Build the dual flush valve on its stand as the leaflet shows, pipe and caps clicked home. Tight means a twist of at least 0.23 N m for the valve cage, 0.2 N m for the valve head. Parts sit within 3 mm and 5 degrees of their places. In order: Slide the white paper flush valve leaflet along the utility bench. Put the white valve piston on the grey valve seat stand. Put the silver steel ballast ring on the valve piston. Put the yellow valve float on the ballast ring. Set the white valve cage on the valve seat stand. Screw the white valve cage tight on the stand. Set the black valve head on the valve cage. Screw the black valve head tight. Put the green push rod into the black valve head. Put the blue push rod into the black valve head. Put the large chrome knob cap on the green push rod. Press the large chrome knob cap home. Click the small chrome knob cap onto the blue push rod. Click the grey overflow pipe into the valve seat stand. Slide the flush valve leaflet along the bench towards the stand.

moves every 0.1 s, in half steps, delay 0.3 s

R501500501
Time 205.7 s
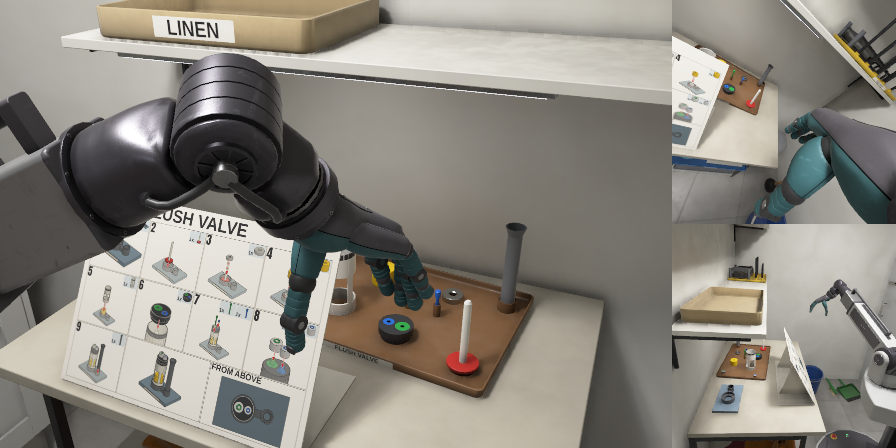C527 R502584367500600501576500565093t515490622i521603619m504605623r487605619l472601598e461543350

hold
Ri501500500r500493502l500498501
Ri502500500m501500500r500464501l501481507
Rm502500500r501442485l504457503
Rm502500500r503439464l509439482
Ri501500500r504461461l509451468
Rr503483472l507474470
Rl503492484
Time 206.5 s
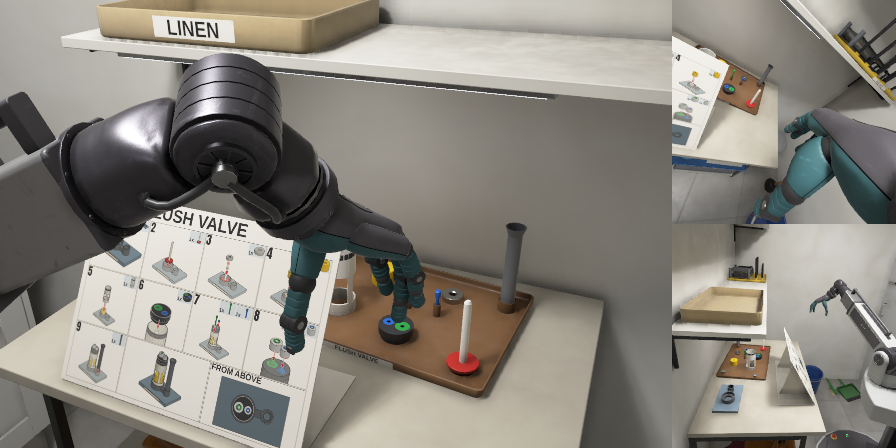C527 R502584367500600501576500565093t515490622i523603619m505605623r487559615l474571605e461544350

Rr500499495l502498494
Rr500499498 B503496500
Rr500500498 B511485500
Rl501500499 B521473500
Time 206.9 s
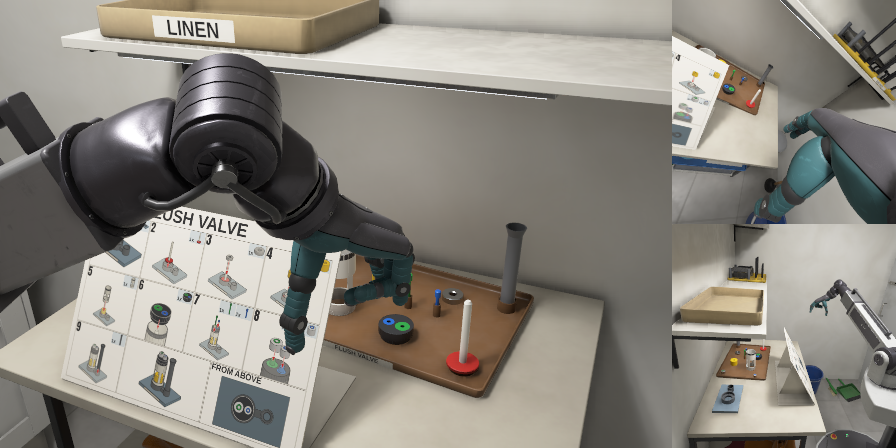C527 R502584367500600501576500565093t515490622i524603619m506605623r491532581l481533573e461544350

B528464500
B530462500
B526466500
R496498502 B517478500
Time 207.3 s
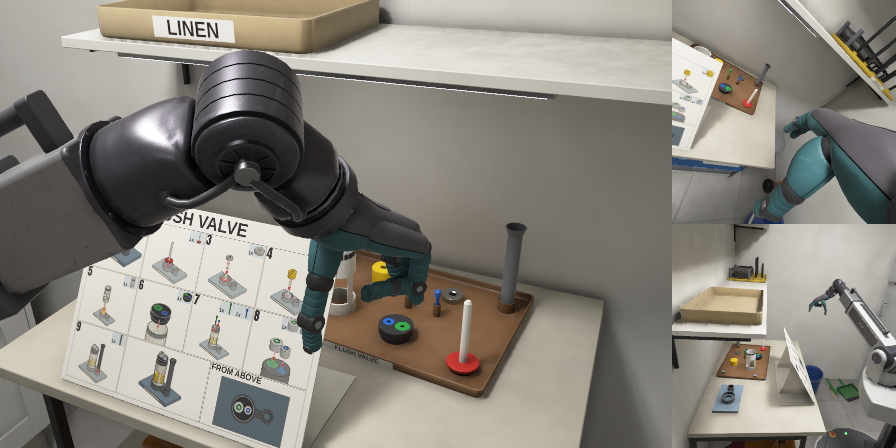C527 R511583366500600501576500565093t515490622i524603619m506605623r491532579l482532571e473544347

hold
hold
hold
hold
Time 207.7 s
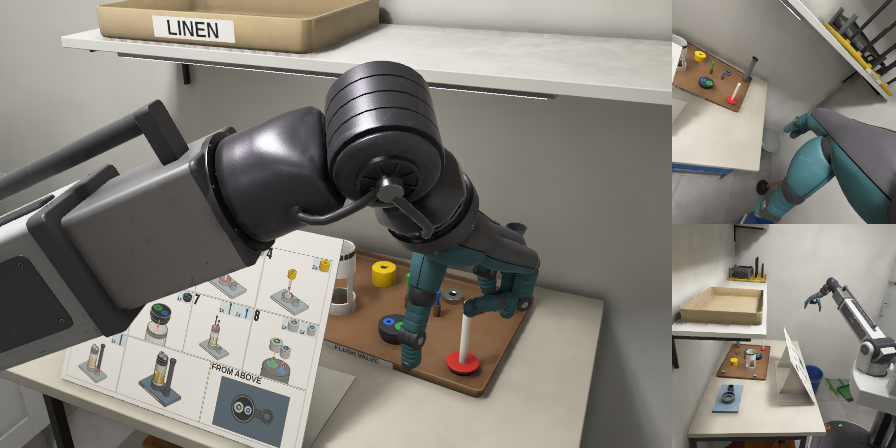C527 R527584362499600501576500565093t515490622i524603619m506605623r491532579l482532571e485543345

hold
hold
hold
hold
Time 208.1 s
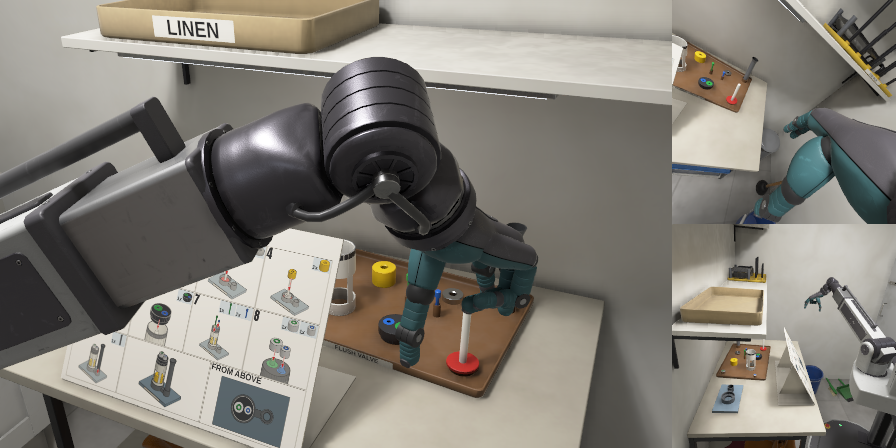C527 R526584363500600501576500565093t515490622i524603619m506605623r491532579l482532571e485544345

R501506501
R501520501e500520497
R501536501e500536500
R501548501e500548500
R503556503e500554500
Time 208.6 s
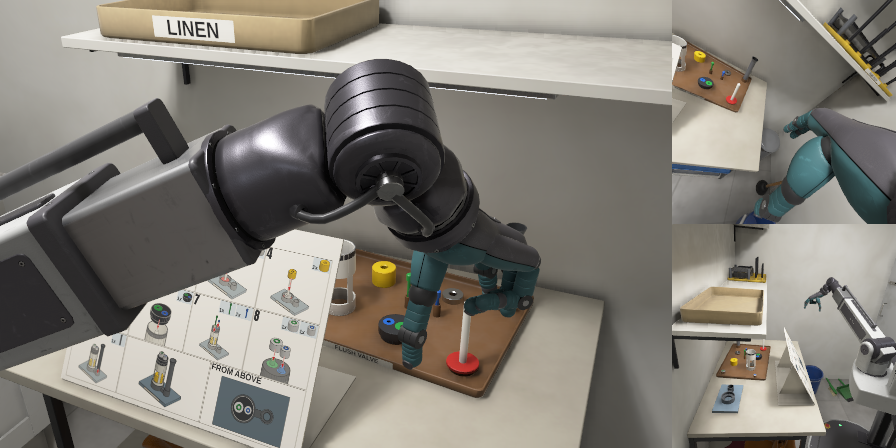C527 R526584362500600501576500565093t515490622i524603619m506605623r491532579l482532571e485545345

R503552503e500550500
R500544503e499544499
R500538503e500540500
R501540501e500540500
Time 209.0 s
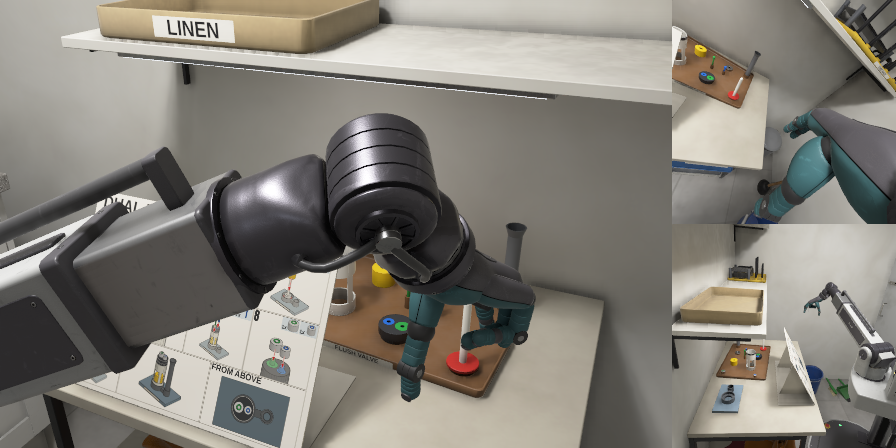C527 R526595363500600501576500565093t515490622i524603619m506605623r491532579l482532571e485556345

R501534501e500534500
R501520501e500522500
hold
hold
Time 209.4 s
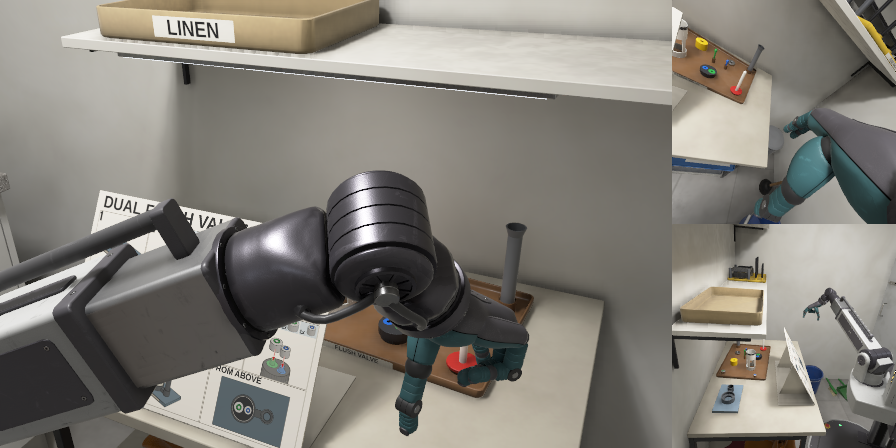C527 R526604363500600501576500565093t515490622i524603619m506605623r491532579l482532571e485564345

hold
hold
R500500506
R496492526499498501500t500504500i500497501m500496500
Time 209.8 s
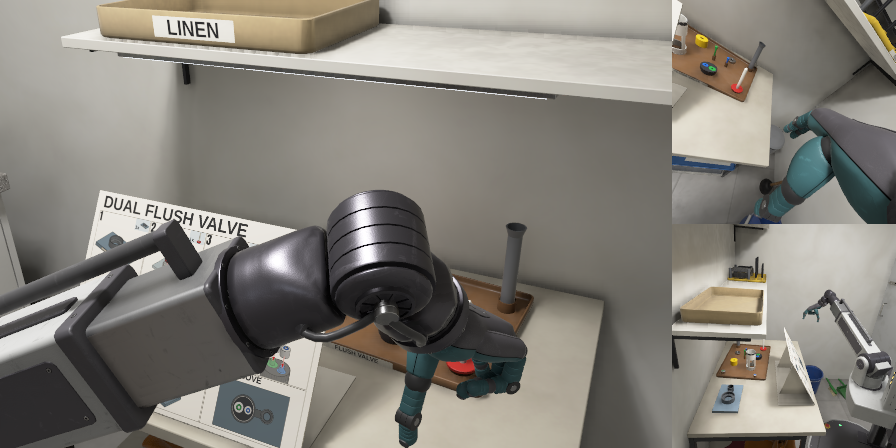C527 R526605363500600501576500565093t515490622i524603619m506605623r491532579l482532571e485565345

R487482550497496503500t500507500i500494502m500493500
R479472576497494503500t500510500i500491503m500490500
R473466592497492503500t500511500i500492502m500489500
R469466602496492504500t500511500i500491502m500489500
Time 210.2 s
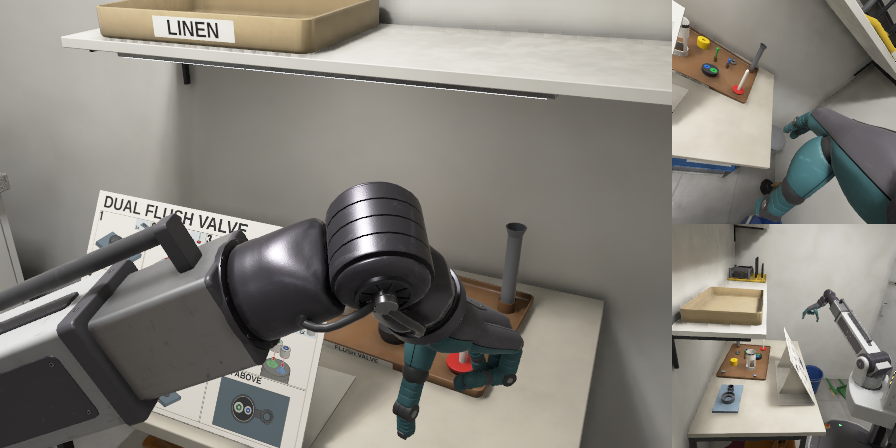C527 R524603368499600500575501566093t515494622i524601620m506602623r491532579l482532571e484563349

R464466605496490504500t500511500i500491501m500489500
R461470605496490504500t500510500i500490501m500489500
R457476604496490504500t500507500i500489500m500489500
R454480601496490504500t500506500i500495500m500495500
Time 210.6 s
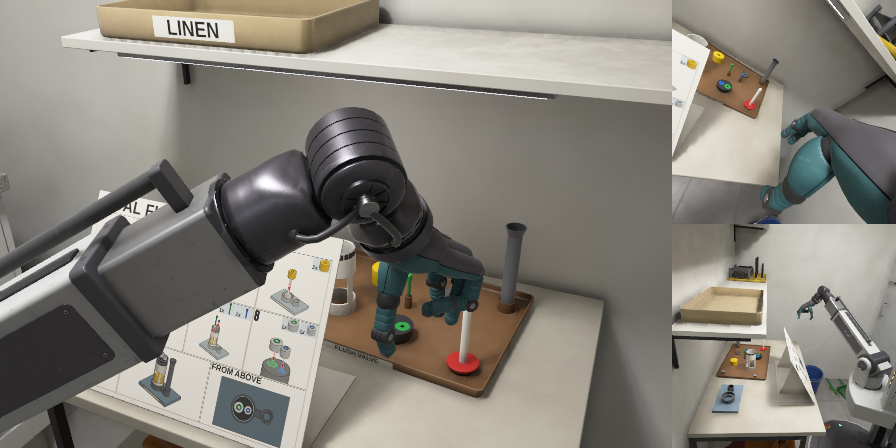C527 R518596388497600496571505571067t515507622i524589623m506588623r491532579l482532571e481557366

R449484600496490507500t500505500i500496500m500496500
R445488599496488507500t500502500i500497500m500496499r500500499
R444492595495488506500t501519496i499486499m500486497r500499496l501500498
R439496596496488504500t500497500i500498500m500499500r500500499l500501500
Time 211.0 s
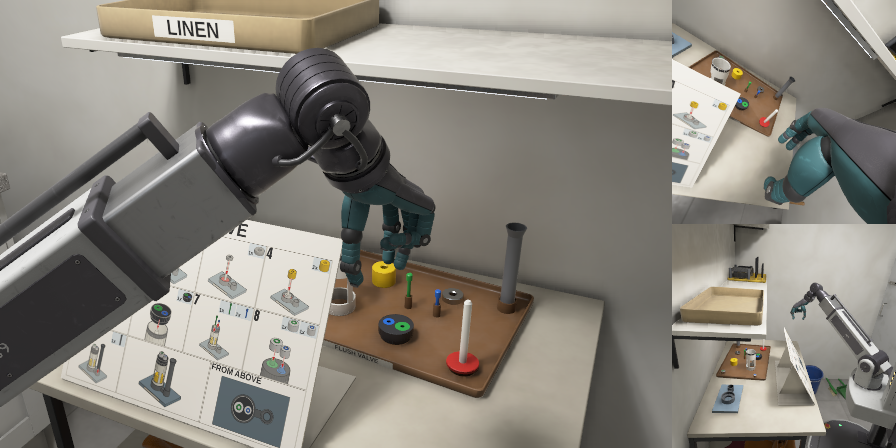C527 R507591409494599492565510575049t515515622i524580623m506579623r491532579l482532571e475552384

R438500595495488506500t500498500m500503501
R435502592495488506500t499493501i500505500r500500501
R432502590495488506500i500502500l501500501
R427506583495488506500
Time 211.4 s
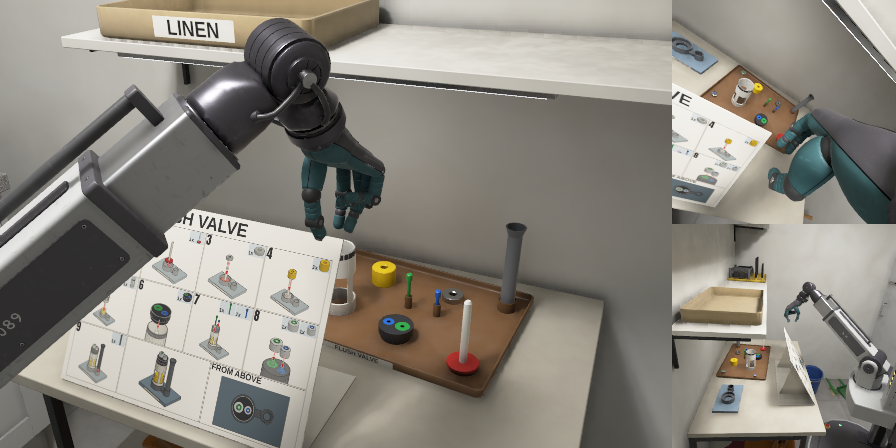C527 R494590429491599486558516580040t515519622i524575623m506574622r491531577l481532570e467550402

R422510577495488506500
R417512573495488506500
R415514566495488506500
R415516558495488506500
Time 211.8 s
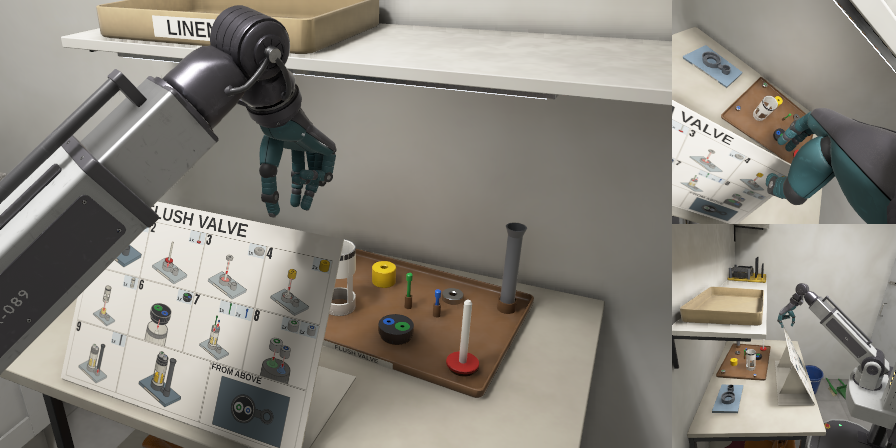C527 R476591448489597480549523584044t515518622i524577623m506577623r491531578l482532571e456550418

R423516546495488506500
R443512532496492504500
R463510520497494503500
R483506509
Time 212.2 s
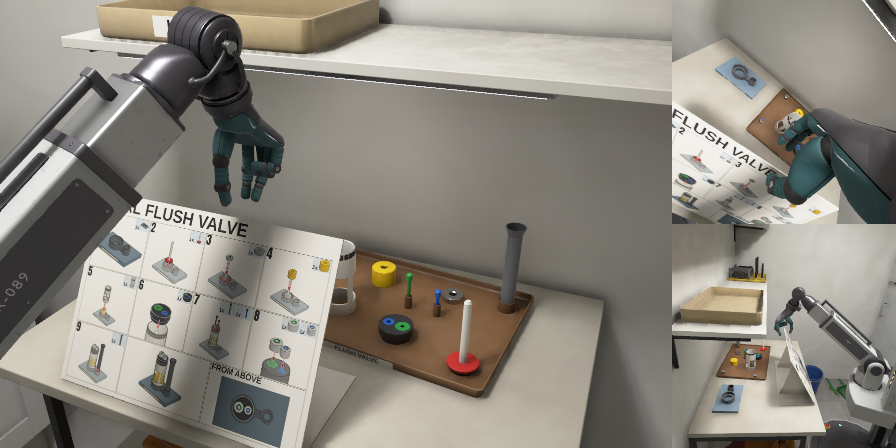C527 R460594458488596475542528586044t515518622i524577623m506577623r491531578l482532571e444552429

hold
R503500500
hold
hold
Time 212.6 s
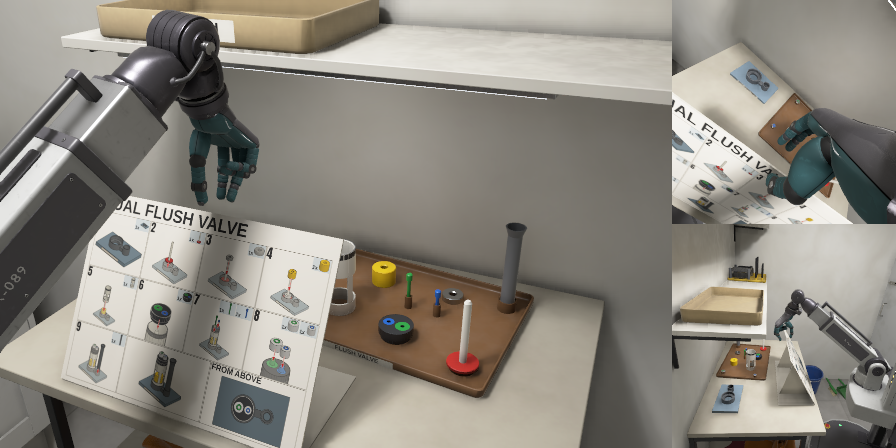C527 R454595461488596473539529587044t515518622i524577623m506577623r491531578l482532571e440553432

hold
R506500500
hold
R506500500
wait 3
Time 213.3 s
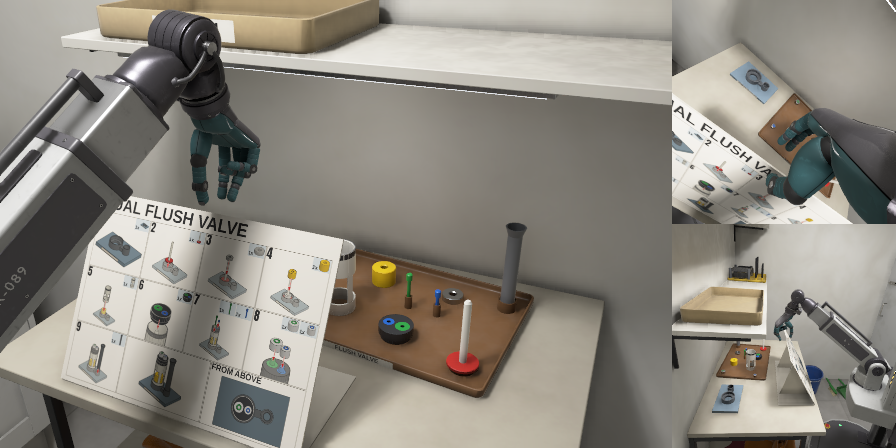C527 R455595461488596473539529587044t515518622i524577623m506577623r491531578l482532571e440553432

R498512493
R495524487
R494530483
R495528482
R495526485
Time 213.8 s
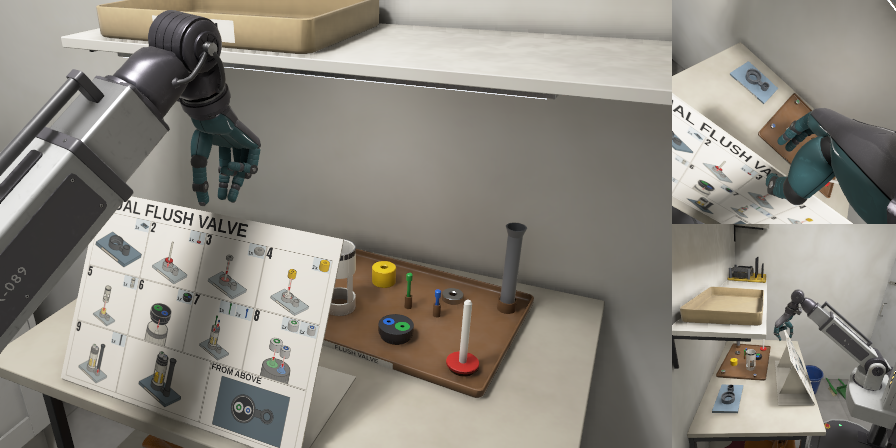C527 R454597460488596473539529587044t515518622i524577623m506577623r491531578l482532571e439555431

R497520489
R500512494
hold
hold
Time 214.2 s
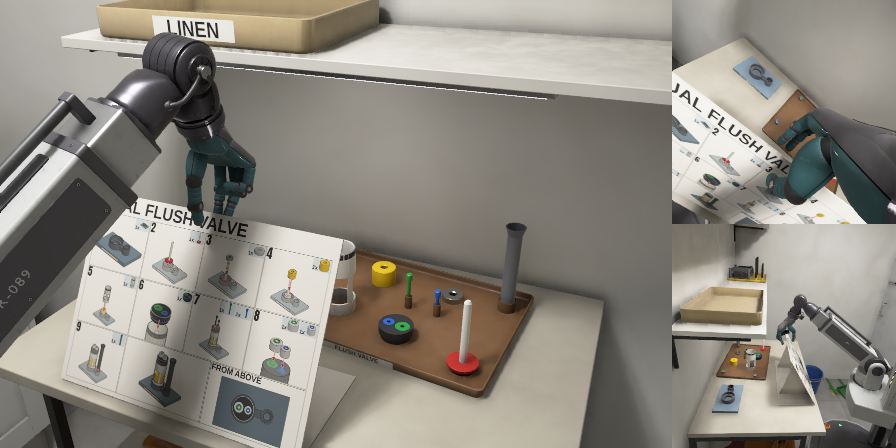C527 R452603457488596473539529587044t515518622i524577623m506577623r491531578l482532571e438560427

Rt500502500i500498500m500498500
Rt500505500i500495500m500495500
Rm500495500
Rt500504500i500495500m500495500
Rt500504500i500495500m500495500
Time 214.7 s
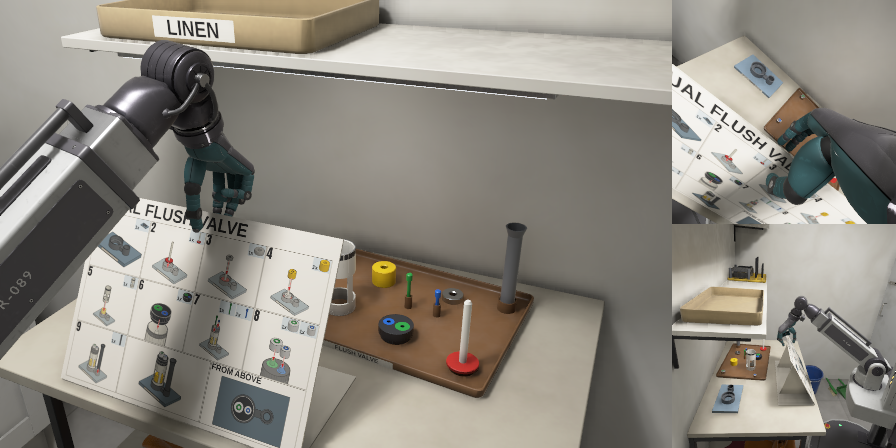C527 R452604456488596473539529587040t515520622i524575623m506575623r491531578l482532571e438560427

Ri500495500m500495500
Rt500504500i500495500m500495500
Rt500504500i500495500m500495500
Rt500504500i500495500m500495500
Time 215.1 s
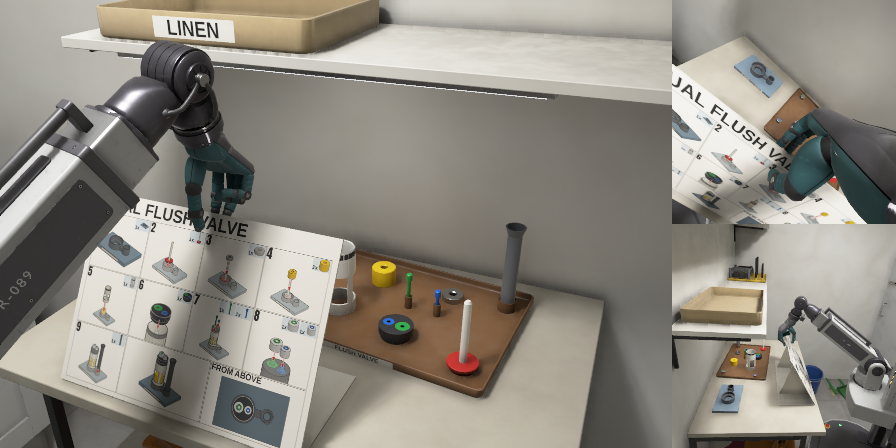C527 R452604456488596473539529587029t515525622i524569623m506568623r491531578l482532571e438560427

Rt500504500i500495500m500495500
Rt500504500i500495499m500495500
Rt500504500i500495499m500495500
Rt500504500m500495500
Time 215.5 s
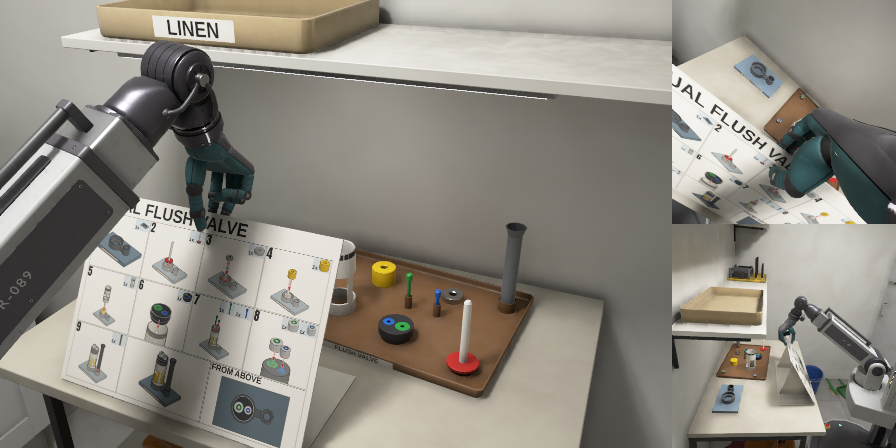C527 R452604456488596473539529587018t515529622i524563623m506562623r491531578l482532571e438560427

Rt500505500i500499500m500495500
Rt500505500i500504501m500498500
Rt500505500m500500499
Rt500505500
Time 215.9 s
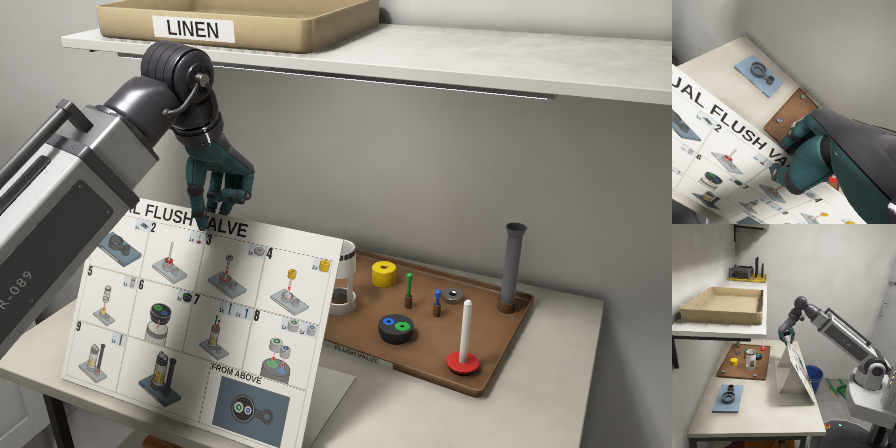C527 R452604456488596473539529587009t515534622i524558622m506557623r491531578l482532571e438560427

Rt500505500
Rt500505500
Rt500501500i500499500
Rt500506497i500495499m500496499r500500498l501500499
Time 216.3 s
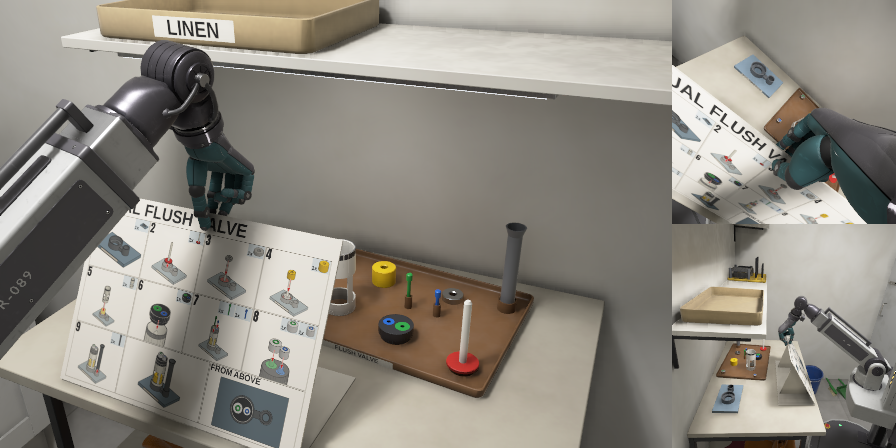C527 R452604456488596473539529587005t515540622i524562623m506557623r491531578l482532571e438560427

Rt501512494i499492498m500493497r500499496l501499496
Rt502517492i499491498m500491496l502499496
Rt502515493r500499496l502499496
Rm499490495r500499496l502500496
Ri499494498r500499496l501499496
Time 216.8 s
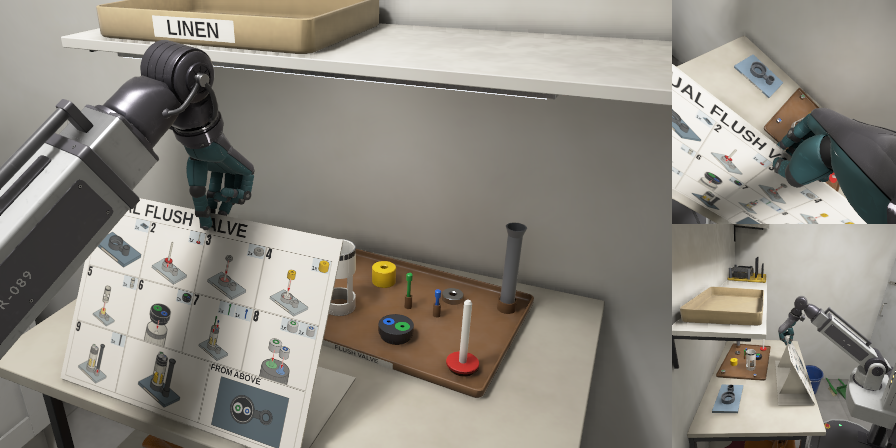C527 R452604456488596473539529587000t515543621i523558622m507556623r492531576l482531567e438560427

Rt502515493r500499496l501499496
Rr500499496l501499496
hold
Rr500499496l500500498
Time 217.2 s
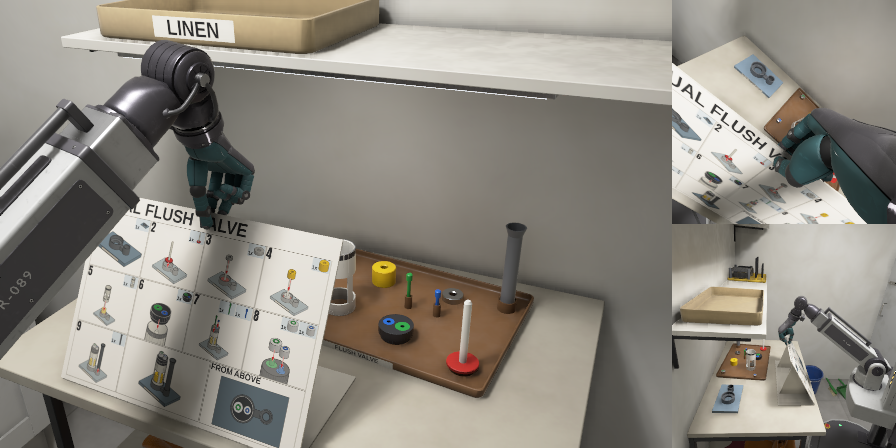C527 R452604456488596473539529587000t516543621i524557622m507556622r492530572l483531563e438560427

hold
Rt502514494r500499496l500501499
hold
Rr500500497l500501499
hold
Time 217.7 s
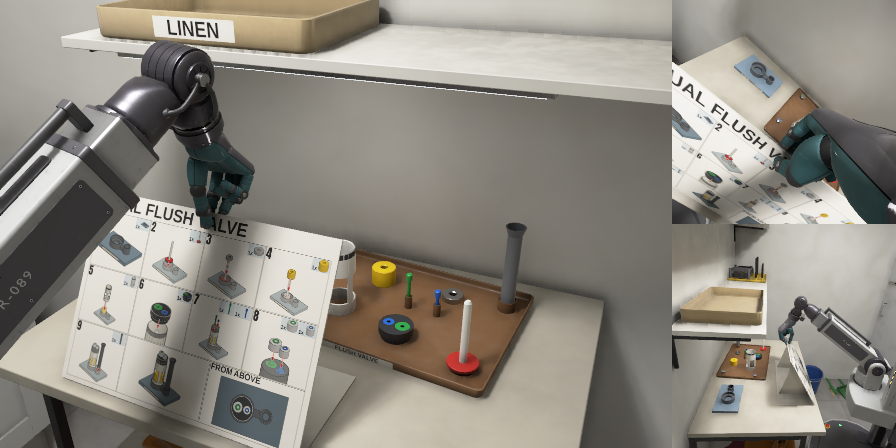C527 R452604456488596473539529587000t516543621i524557622m507556622r492528566l483531557e438560427

hold
R522500490500494500500r500501497l501500500
R542500481500490500500
R555500475500488500500
R557500473500488500500
R560500473500490500500
R560500473500492500500
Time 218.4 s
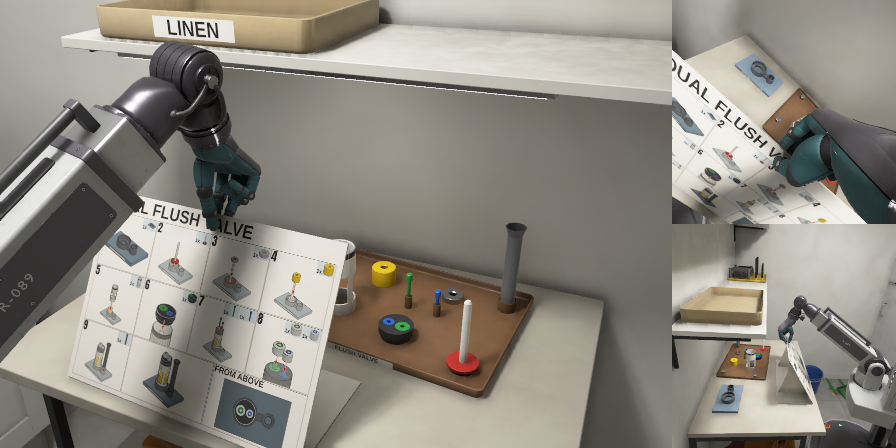C527 R458604454489596473535529589000t516543621i524558622m506556622r492529564l483531557e444560425

R560500473499494499500
R558500472499496499500t499514494i498492498m499492496
R558500472
R560500473
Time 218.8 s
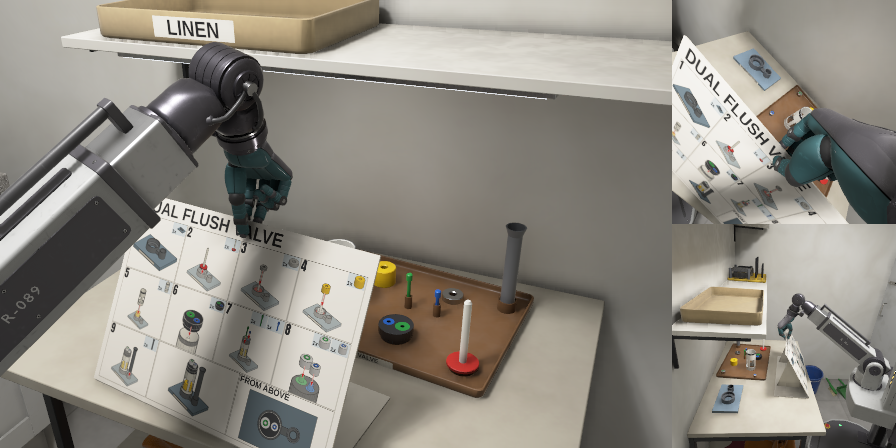C527 R470604448490596472529529591000t517543621i524559622m506555622r492529564l483531557e455559421

R560500473
R558500475
R560500473
R560500473t498515493m500494497
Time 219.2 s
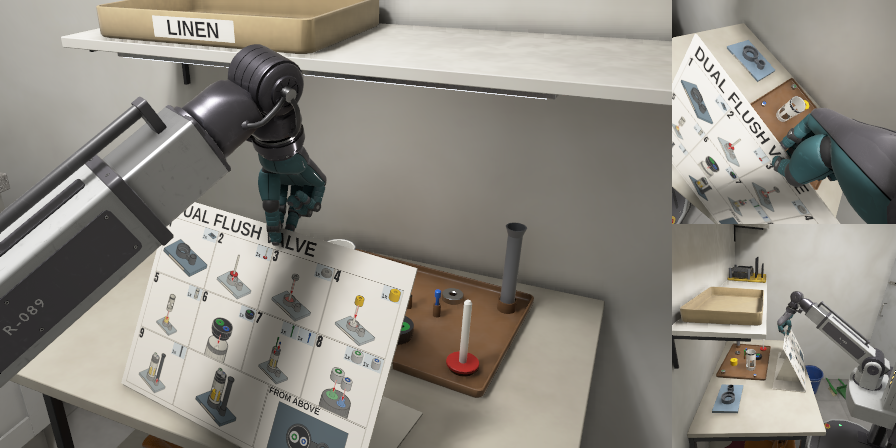C527 R482604443491595472528530591000t517542622i523559622m506554622r492529564l483531557e466559417

R560500473
R558500475
R558500475t497515493
R558500475
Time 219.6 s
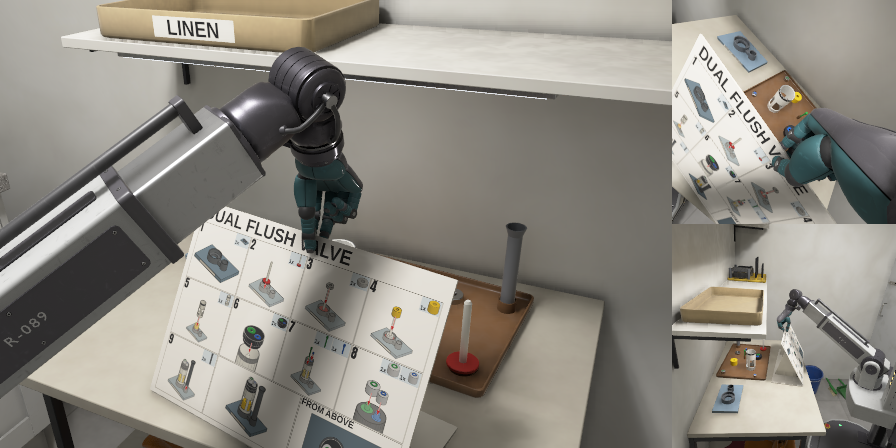C527 R494604437491595472528530591000t518542622i523559622m506553621r492529564l483531557e477558413

R558500472
R558500472t496514494m499495498
R557500473
R558500475
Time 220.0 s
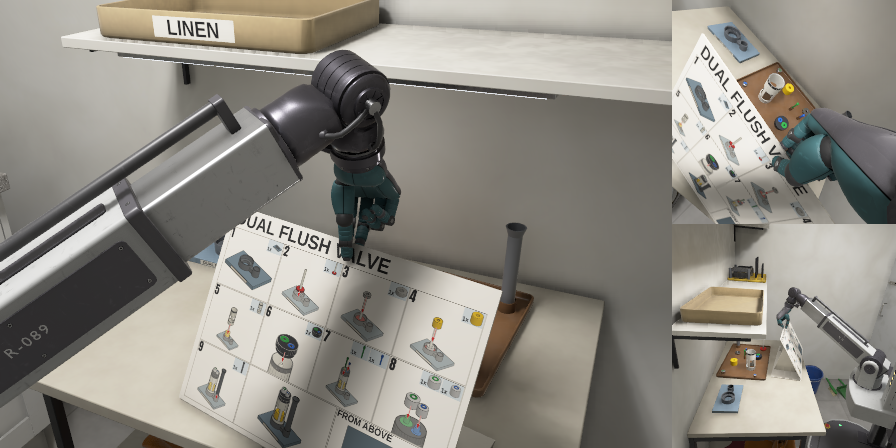C527 R506604431491595472528530591000t517542622i523559622m506553621r492529564l483531557e488558409

R558500475
R558500475
R558500475t496515493
R558500472
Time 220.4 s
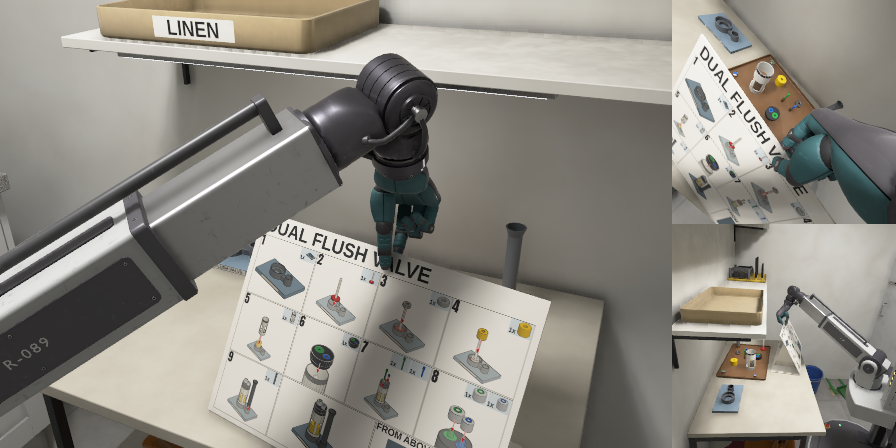C527 R518604426491595472528530591000t517542622i523559622m506553622r492529564l483531557e499557404

R547500478
R526500489
Rt495515493i500492498
R501500501
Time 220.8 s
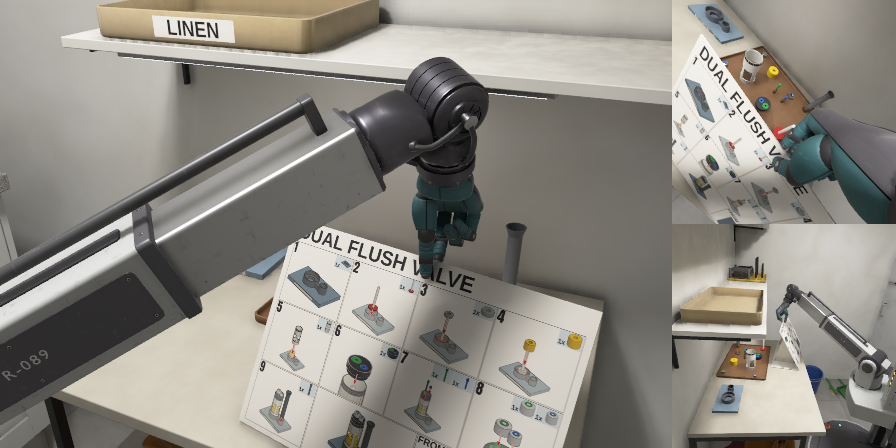C527 R530604420491595472528530591000t517542622i523559622m506553622r492529564l483531557e509557400

hold
hold
hold
hold
